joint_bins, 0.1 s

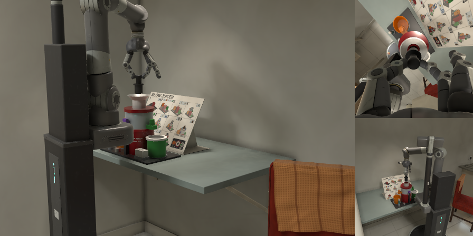R joints -34 -10 2 112 -28 94 40, 353 217 1133, 0 0 -100, 85 -53 0, 27, tips 0 -27 175, 30 95 177, 0 23 177, -30 98 175. Torso joints 674. Base. Camera -757 -1759 1317, 55 82 -17, 83 -56 -1

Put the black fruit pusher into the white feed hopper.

128 128 128 130 129 125 129 20 128 128 128 128 128 128 128 128 128 128 128 128 128 128 128 128
